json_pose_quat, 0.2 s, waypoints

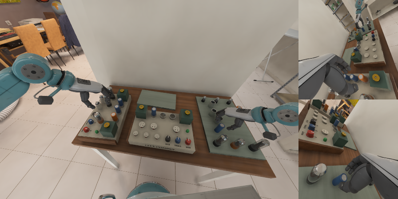R 367 -415 90, 0 0 -100, 86 50 0, 37, tips 16 21 125, 21 73 125, 4 73 126. L 460 175 215, 1 1 -100, -43 90 0, 45, tips 15 -17 124, 21 -77 125, 4 -77 125. Base. Head -6 47. Camera 145 -9 551, 68 -7 -73, -11 -99 0
{"right": {"position": [0.367, -0.415, 0.090], "rotation": [0.001, -0.499, -0.867, 0.001], "gripper": 0.037, "thumb": [0.016, 0.021, 0.125], "index": [0.021, 0.073, 0.125], "middle": [0.004, 0.073, 0.126]}, "left": {"position": [0.460, 0.175, 0.215], "rotation": [0.003, -0.221, 0.975, 0.002], "gripper": 0.045, "thumb": [0.015, -0.017, 0.124], "index": [0.021, -0.077, 0.125], "middle": [0.004, -0.077, 0.125]}, "base": [0.000, 0.000, 0.000], "head": [-0.108, 0.812]}

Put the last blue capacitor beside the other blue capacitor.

{"right": {"position": [0.368, -0.414, 0.073], "rotation": [0.002, -0.504, -0.864, 0.002], "gripper": 0.027, "thumb": [0.016, 0.027, 0.125], "index": [0.021, 0.069, 0.125], "middle": [0.004, 0.067, 0.126]}, "left": {"gripper": 0.044, "thumb": [0.016, -0.017, 0.124]}}
